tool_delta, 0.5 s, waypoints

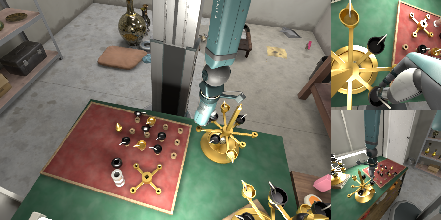R 191 571 432, 46 80 39, -61 60 -52, 0, tips 15 38 124, 16 55 126, 6 43 70. Base. Camera 700, 3 77 64, 100 -3 0

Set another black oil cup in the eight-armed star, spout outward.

R500500500500500500506t500493500i499507500m500500501 B500500500
